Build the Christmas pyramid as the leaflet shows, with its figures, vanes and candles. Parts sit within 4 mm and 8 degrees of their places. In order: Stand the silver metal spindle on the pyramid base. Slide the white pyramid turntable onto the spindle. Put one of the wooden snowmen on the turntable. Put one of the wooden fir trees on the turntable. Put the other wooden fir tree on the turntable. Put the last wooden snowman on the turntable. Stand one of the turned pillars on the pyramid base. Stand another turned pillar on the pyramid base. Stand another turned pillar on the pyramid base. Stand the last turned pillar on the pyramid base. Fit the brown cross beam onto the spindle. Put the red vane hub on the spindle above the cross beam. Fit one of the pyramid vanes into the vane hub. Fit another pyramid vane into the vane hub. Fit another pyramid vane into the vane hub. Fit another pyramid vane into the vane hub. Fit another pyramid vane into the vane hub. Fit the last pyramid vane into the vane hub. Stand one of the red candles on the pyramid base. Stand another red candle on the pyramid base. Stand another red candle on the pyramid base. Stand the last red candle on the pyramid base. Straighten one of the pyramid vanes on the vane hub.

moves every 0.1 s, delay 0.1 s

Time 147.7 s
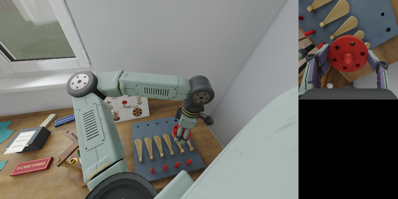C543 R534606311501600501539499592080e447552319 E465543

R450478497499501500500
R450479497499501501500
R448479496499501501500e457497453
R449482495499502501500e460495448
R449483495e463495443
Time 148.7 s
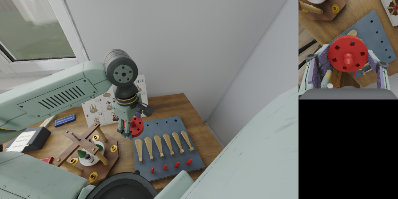C543 R480586305501600500542499591080e405551264 E465543

R447487493e499493435
R446488493e505491438
R447489492500501501500e508493446
R447490492e511492452
R448491492e510497463
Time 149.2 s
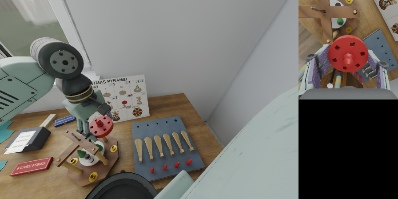C543 R451580301501600500544500590080e405547230 E465543

R451493493e511495469
R456496493e508498476
R465498494e505500484
R477502497e504500490
R488503500e503498496
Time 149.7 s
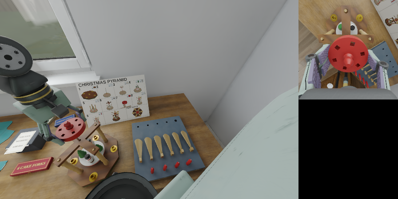C543 R429577297501600500544500590080e410547215 E465543

R496501500e502498498
hold
hold
hold
R500501501
R501504501
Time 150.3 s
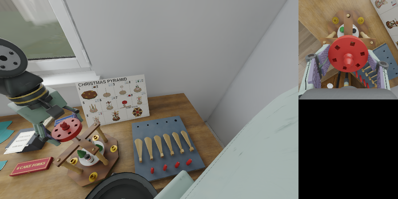C543 R427577297500600500544500590080e411546213 E465543

R501505500
R500505500
R500505500
R500505500
R500505500
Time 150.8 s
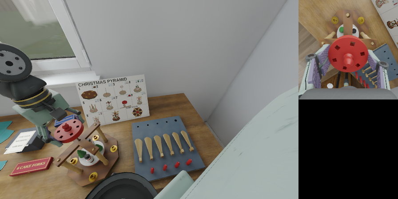C543 R427580297500600500544500590080e411547213 E465543

R500505500
R500505500
R500505500
R500505500
R500504500
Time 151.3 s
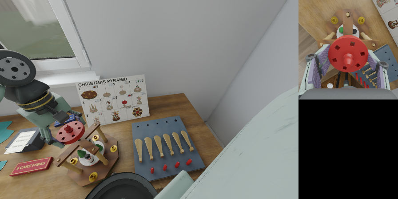C543 R427583297500600500544500590080e410548212 E465543

R500504500
R500505500
R500505500
hold
hold
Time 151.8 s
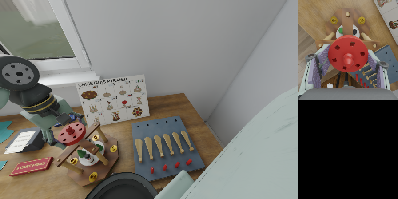C543 R427585297500600500544500590080e410550212 E465543

R500500500
hold
hold
hold
R500500500500500500513
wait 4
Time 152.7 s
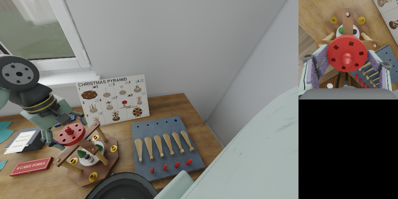C543 R427585297500600500544500590091e410550212 E465543

hold
R500498500
R500492500
R500486500
R499480500
